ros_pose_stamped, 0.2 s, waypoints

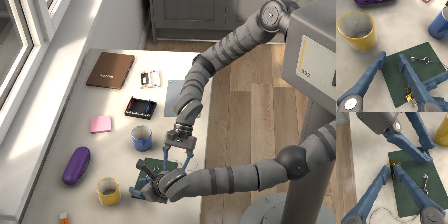R 594 -134 22, 61 40 -68, 60 -80 7, 11. L 689 -183 21, 12 -70 -70, -98 -17 0, 30. Camera 1101 642 1289, -39 -59 -71, -80 59 -5
right_pose: {position: {x: 0.5945, y: -0.1335, z: 0.0217}, orientation: {x: -0.866, y: -0.301, z: -0.388, w: 0.097}}
right_gripper: {position: 0.0110}
left_pose: {position: {x: 0.6890, y: -0.1828, z: 0.0214}, orientation: {x: 0.707, y: -0.593, z: 0.295, w: 0.248}}
left_gripper: {position: 0.0299}

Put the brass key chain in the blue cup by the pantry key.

right_pose: {position: {x: 0.6013, y: -0.1412, z: 0.0177}, orientation: {x: -0.865, y: -0.303, z: -0.388, w: 0.097}}
left_pose: {position: {x: 0.6888, y: -0.1828, z: 0.0132}, orientation: {x: 0.708, y: -0.593, z: 0.295, w: 0.247}}
left_gripper: {position: 0.0300}
